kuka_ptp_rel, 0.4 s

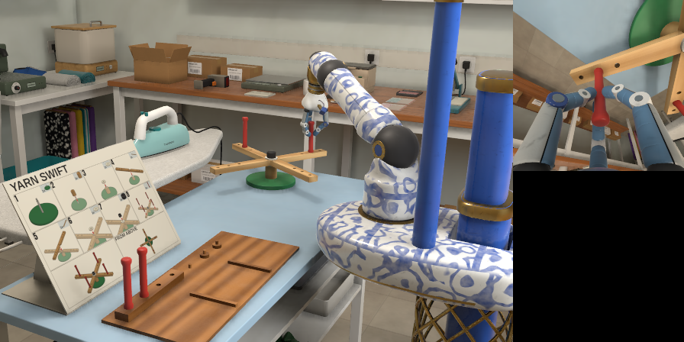R joints 35 64 -48 43 45 74 -76, 493 -518 939, 13 -14 -98, 98 19 10, 10, tips 0 -12 146, 13 7 146, -11 6 145. Torso joints 504. Base. Camera -320 1474 1465, 44 -85 -30, -89 -46 2

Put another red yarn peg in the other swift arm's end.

GRIP(15.3)
SET_thumb({thumb_x 0.0, thumb_y -11.7, thumb_z 4.1})
SET_index({index_x 12.6, index_y 8.3, index_z 6.4})
SET_middle({middle_x -11.3, middle_y 6.8, middle_z 4.7})
